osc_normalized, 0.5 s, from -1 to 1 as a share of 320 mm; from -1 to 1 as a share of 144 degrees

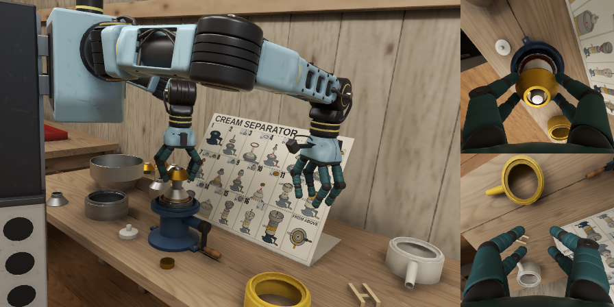R 451 -415 230, 0 0 -100, 0 100 0, 37, tips 19 -26 132, 19 27 131, -19 26 131, -19 -25 131. L 263 -89 192, 0 1 -100, 99 -11 0, 53, tips 19 34 131, 19 -35 131, -19 -35 131, -19 35 131. Base. Camera -76 -939 473, 49 84 -22, 87 -49 9

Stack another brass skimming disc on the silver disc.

[0.000, 0.000, 0.000, 0.000, 0.000, 0.000, 0.34, 0.000, 0.000, 0.000, 0.000, 0.000, 0.000, 0.000, 0.000, 0.000, 0.000, 0.000, 0.000, 0.001, -0.003, -0.011, 0.000, 0.000, 0.000, 0.31, 0.000, 0.000, 0.000, 0.000, 0.000, 0.000, 0.000, 0.000, 0.000, 0.000, 0.000, 0.000, 0.000, 0.000, 0.000]
